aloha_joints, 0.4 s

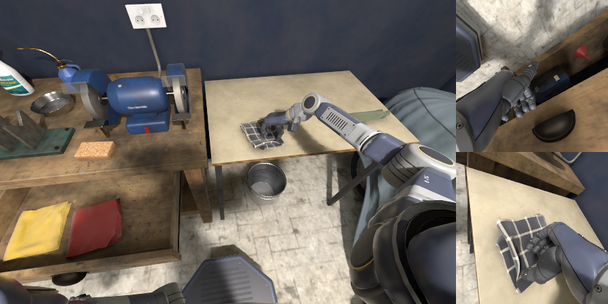R joints 50 70 -90 60 101 -53 -47, 596 -257 817, -1 4 -100, 67 74 2, 38, tips 11 11 124, 21 63 126, 3 65 126, -13 63 122, -28 65 110. L joints 79 -12 35 86 56 -98 67, 157 434 715, 100 9 1, -1 0 100, 0, tips 64 -96 80, 20 -33 103, 5 -36 101, -8 -31 95, -22 -29 72. Torso joints 547. Base. Head -8 53. Camera 105 -11 1400, 59 -8 -80, -14 -99 0
[1.381, -0.207, 0.618, 1.504, 0.986, -1.702, 1.168, 0.00, 0.064, -0.096, 0.080, 0.020, -0.033, 0.103, 0.005, -0.036, 0.101, -0.008, -0.031, 0.095, -0.022, -0.029, 0.072, 0.870, 1.225, -1.567, 1.055, 1.767, -0.919, -0.821, 0.39, 0.011, 0.011, 0.124, 0.021, 0.063, 0.126, 0.003, 0.065, 0.126, -0.013, 0.063, 0.122, -0.028, 0.065, 0.110, 0.547, 0.000, 0.000, 0.000, -0.140, 0.927]

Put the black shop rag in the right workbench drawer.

[1.381, -0.208, 0.617, 1.505, 0.986, -1.701, 1.170, 0.00, 0.064, -0.096, 0.080, 0.020, -0.033, 0.103, 0.005, -0.035, 0.101, -0.008, -0.031, 0.095, -0.022, -0.029, 0.072, 0.924, 1.250, -1.691, 1.253, 1.519, -0.723, -0.301, 0.42, 0.012, 0.012, 0.125, 0.021, 0.065, 0.125, 0.003, 0.068, 0.127, -0.013, 0.063, 0.122, -0.028, 0.065, 0.110, 0.547, 0.000, 0.000, 0.000, -0.140, 0.927]
